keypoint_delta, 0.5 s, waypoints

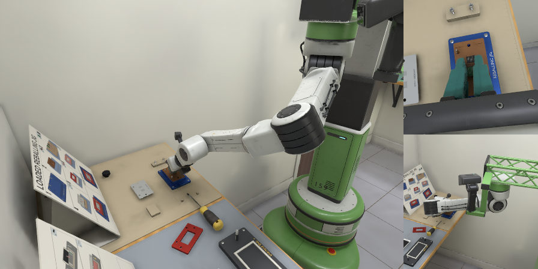R -127 580 810, -38 72 58, 84 0 55, 14. Base. Camera 630, -1 47 88, 100 3 0

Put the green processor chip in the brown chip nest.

R500506500504500502496500497 B500500500
